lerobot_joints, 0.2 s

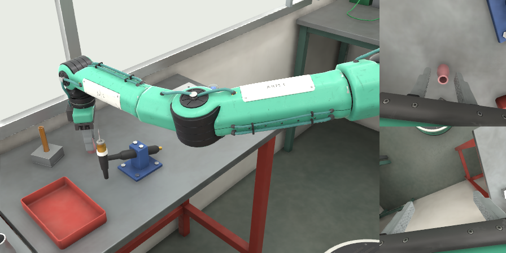R joints 113 16 -91 84 -69 97 -110, 578 2 310, 0 0 -100, 0 100 0, 110. L joints 70 62 -63 46 77 -89 48, 619 724 35, 0 0 -100, -91 42 0, 44. Torso joints 576. Camera -323 984 698, 71 -44 -55, -54 -84 -2
{"right_j1.pos": 112.8, "right_j2.pos": 15.6, "right_j3.pos": -90.9, "right_j4.pos": 84.4, "right_j5.pos": -68.6, "right_j6.pos": 97.2, "right_j7.pos": -110.0, "right_grip.pos": 100, "left_j1.pos": 69.7, "left_j2.pos": 61.5, "left_j3.pos": -62.9, "left_j4.pos": 46.4, "left_j5.pos": 77.0, "left_j6.pos": -89.4, "left_j7.pos": 48.0, "left_grip.pos": 40, "t1.pos": 576.0}

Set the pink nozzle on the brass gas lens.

{"right_j1.pos": 112.8, "right_j2.pos": 15.6, "right_j3.pos": -90.9, "right_j4.pos": 84.5, "right_j5.pos": -68.6, "right_j6.pos": 97.2, "right_j7.pos": -110.0, "right_grip.pos": 100, "left_j1.pos": 68.1, "left_j2.pos": 61.2, "left_j3.pos": -62.6, "left_j4.pos": 45.9, "left_j5.pos": 77.2, "left_j6.pos": -88.0, "left_j7.pos": 47.8, "left_grip.pos": 40, "t1.pos": 576.1}
